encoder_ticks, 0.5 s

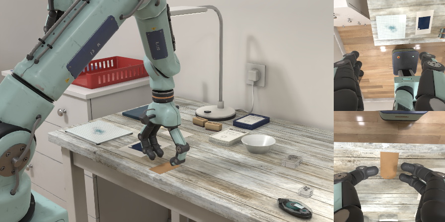R joints -8 41 6 103 -47 53 -64, 584 -128 23, 0 1 -100, 4 100 1, 52, tips 0 -38 162, 15 36 162, -15 36 163. L joints -19 15 -15 88 -45 96 69, 551 279 312, 0 0 -100, 0 -100 0, 152, tips 0 92 177, 15 -91 178, -15 -91 178. Torso joints 402. Camera -270 -1012 538, 67 68 -29, 71 -71 -3
1962,2516,2111,3214,1512,2652,1315,52,0,-38,162,15,36,162,-15,36,163,1831,2223,1882,3044,1533,3135,2837,152,0,92,177,15,-91,178,-15,-91,178,402

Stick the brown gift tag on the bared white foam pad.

1964,2522,2109,3216,1511,2642,1320,50,0,-37,161,15,35,161,-15,35,162,1831,2224,1882,3044,1533,3135,2837,152,0,92,177,15,-91,178,-15,-91,178,402
